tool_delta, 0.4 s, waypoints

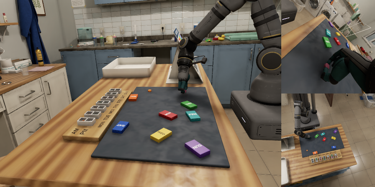R 169 311 832, 0 100 0, -45 0 -89, 6, tips 14 25 90, 15 50 92, 6 37 58. Base. Camera 332, -2 34 94, 100 6 0

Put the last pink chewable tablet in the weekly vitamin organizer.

R399503471500500550497t500502499i500497499m500500500 B500500500
